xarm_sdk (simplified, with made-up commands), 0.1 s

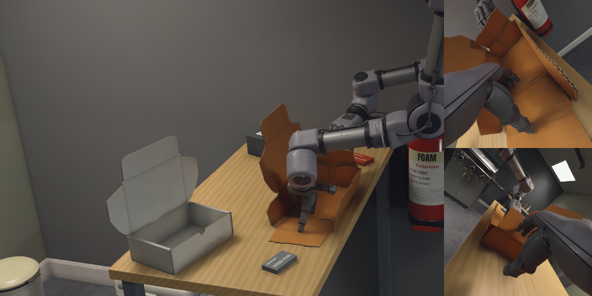R 321 -174 934, 26 41 -87, 29 83 48, 79, tips 15 1 125, 25 96 125, 5 93 125, -15 93 122, -38 93 108. L 404 118 866, 19 -4 -98, 6 100 -3, 92, tips 13 8 124, 25 -101 124, 5 -98 125, -16 -100 122, -38 -96 106. Base. Camera 166 1709 1665, 26 -91 -34, -97 -23 -11
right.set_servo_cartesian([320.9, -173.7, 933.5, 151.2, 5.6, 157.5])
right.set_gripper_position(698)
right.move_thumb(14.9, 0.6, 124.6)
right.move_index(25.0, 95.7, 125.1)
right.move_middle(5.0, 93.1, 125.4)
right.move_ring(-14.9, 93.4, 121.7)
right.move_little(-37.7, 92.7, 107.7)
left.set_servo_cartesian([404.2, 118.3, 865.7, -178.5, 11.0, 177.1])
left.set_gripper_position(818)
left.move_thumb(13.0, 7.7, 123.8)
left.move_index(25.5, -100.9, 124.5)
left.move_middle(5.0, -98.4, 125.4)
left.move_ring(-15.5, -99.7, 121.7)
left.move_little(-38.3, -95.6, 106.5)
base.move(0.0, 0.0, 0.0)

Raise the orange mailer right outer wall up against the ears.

right.set_servo_cartesian([319.7, -171.9, 932.7, 151.1, 5.2, 157.8])
right.set_gripper_position(708)
right.move_thumb(14.9, 0.2, 124.8)
right.move_index(25.2, 96.6, 124.8)
right.move_middle(5.0, 92.2, 125.4)
right.move_ring(-15.1, 92.3, 121.7)
right.move_little(-38.1, 93.5, 107.9)
left.set_servo_cartesian([398.6, 118.0, 851.4, -179.1, 10.8, 176.8])
left.set_gripper_position(685)
left.move_thumb(15.0, 4.7, 124.7)
left.move_index(25.5, -98.2, 125.2)
left.move_middle(5.0, -97.9, 125.4)
left.move_ring(-15.8, -99.8, 121.7)
left.move_little(-38.3, -96.9, 105.4)
base.move(0.1, -0.1, 0.0)
